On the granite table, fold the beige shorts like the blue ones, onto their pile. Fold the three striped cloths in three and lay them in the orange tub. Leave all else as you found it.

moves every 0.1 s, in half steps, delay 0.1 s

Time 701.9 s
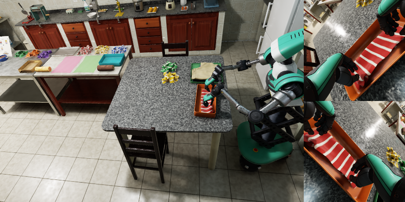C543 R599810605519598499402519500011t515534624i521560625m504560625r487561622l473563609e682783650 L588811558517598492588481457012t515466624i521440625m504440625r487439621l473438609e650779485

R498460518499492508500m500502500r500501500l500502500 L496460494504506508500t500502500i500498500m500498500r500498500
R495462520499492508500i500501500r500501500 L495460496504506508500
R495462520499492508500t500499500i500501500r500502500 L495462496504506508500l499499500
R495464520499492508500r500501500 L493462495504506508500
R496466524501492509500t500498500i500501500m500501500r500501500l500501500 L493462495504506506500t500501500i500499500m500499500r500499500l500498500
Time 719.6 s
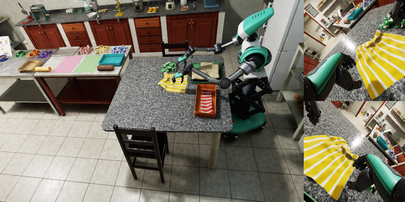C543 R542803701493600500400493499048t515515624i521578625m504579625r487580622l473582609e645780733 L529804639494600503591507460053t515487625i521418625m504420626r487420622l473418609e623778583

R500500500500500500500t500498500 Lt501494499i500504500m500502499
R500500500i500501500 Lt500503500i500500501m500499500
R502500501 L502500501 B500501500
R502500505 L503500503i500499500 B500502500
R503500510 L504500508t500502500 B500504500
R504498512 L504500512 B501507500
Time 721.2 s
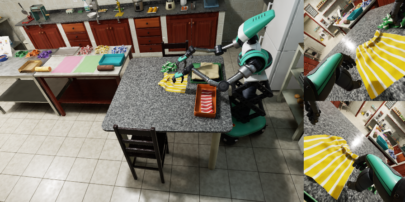C543 R542803701493600500400493499050t515514624i521579625m504579625r487580622l473582609e646782729 L529804639493600503591507459050t515486624i521421625m504421625r487420622l473418609e618780576

R508500526 L508500526 B501514499
R509498522 L509498522 B501513500
R508500520 L508498520 B501511500
R507502517 L507500517 B501509499
R504498514 L504498512 B501507499
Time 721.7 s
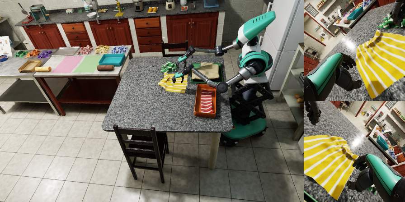C543 R542803701493600500400493499050t515514624i521579625m504579625r487580622l473582609e646783725 L529804638493600503591507460050t515486624i521421625m504421625r487420622l473418609e615780573

R503498510 L503498510 B501505500
L502498505
hold
hold
hold
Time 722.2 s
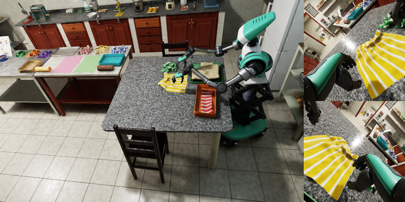C543 R542803701493600500400493499050t515514624i521579625m504579625r487580622l473582609e647783724 L529804638493600503591507460050t515486624i521421625m504421625r487420622l473418609e614780572

R500500500
hold
hold
hold
R494506498500502500500 L494506506500498500500
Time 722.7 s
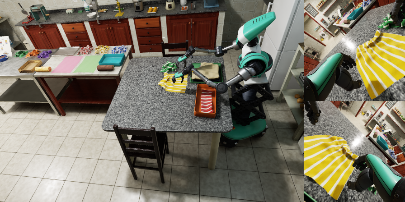C543 R542803701493600500400493499050t515514624i521579625m504579625r487580622l473582609e647783724 L529804639493600503591507460050t515486624i521421625m504421625r487420622l473418609e614780572

R485514495501506498500t500501500i500499500r500499500 L487514512499496497500l500501500
R476524491499510496500i499500500 L477526522498494495500
R469532491499514496500i500499500 L472534526498490495500t500499500r500501500
R469542491499516496500 L472542524498488495500i500501500
R473544492499516496500 L477544522498488495500
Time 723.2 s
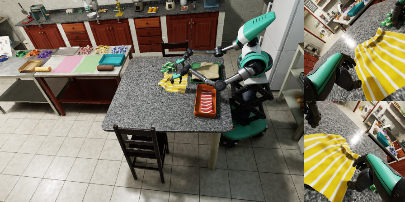C543 R537809699496600500400496507049t515515624i521578625m504579625r487580622l473582609e643782720 L524810643497600501594504465049t515485624i521421625m504421625r487420622l473419609e612779579

R481546493499514496500 L483548517498490495500
R487548493501512496500 L488550515499492497500
R491552495501508498500 L492554510499494497500
R496552494500506500500 L495554507500496500500
R499544497 L497544503500498500500
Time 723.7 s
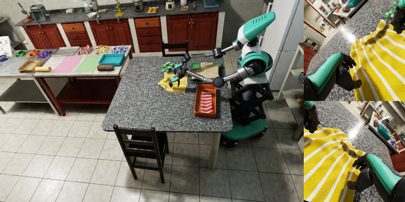C543 R532822698500600500402500517049t515515624i521578625m504579625r487580622l473582609e639781712 L520823647501600500596499472049t515485624i521422625m504421625r487421622l473419609e612778589

R501530498 L500532500500498500500
R500514500 L500516500
L502506501
R500500500
hold
hold
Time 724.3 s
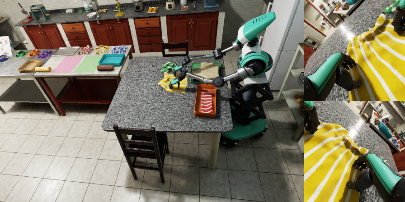C543 R532827698499600500402499518049t515515624i521578625m504579625r487580622l473582609e640782711 L520829647501600500596499473049t515485624i521422625m504421625r487421622l473419609e612779591

R500502500 L500502500
R500506500 L500504500
R503510499 L500506500
R503508499 L501506498
R502508501 L501506498
R500510500 L500506500
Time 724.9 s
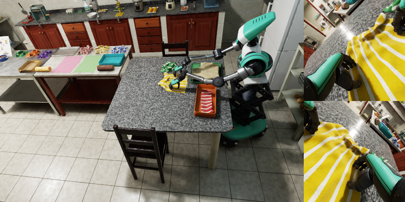C543 R532828697499600500402499518049t515515624i521578625m504579625r487580622l473582609e640783711 L520830647501600500596499473049t515485624i521422625m504421625r487421622l473419609e613779591

Ri500501500 L500510500
Rm500499501
L500510500m500501500
R501512503
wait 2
Lm500500501
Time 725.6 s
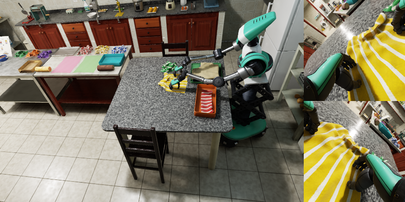C543 R532828697499600500402499518049t515515624i521579625m504579625r487580622l473582609e640783710 L520830647500600500596500473048t515485624i521422625m504421625r487421622l473419609e613779591

R500512500501502496500 Li500499500
Rt501505500i500498500m500499500r500495500l500495500 Lt501495500i500502500m500501500r500504500l500505500
R502512501501500498500t501516498i500492499m500496499r500494500l500494500 L500512500500500500500t501484498i500508499m500504499r500506500l500506500
R501512503500500500500t502529493i499485497m500492498r500494500 L501510498t502471494i500515498m500507499
R501512503t504538487i499479495m500488497r500496500l500496500 L501510498499500502500t504462487i500521495m500511497r500504500l500504500
R499510502499500502500t503530489i499482496m500488498r500494500l500494500 Lt503471489i500518496m500511498r500506500l500506500
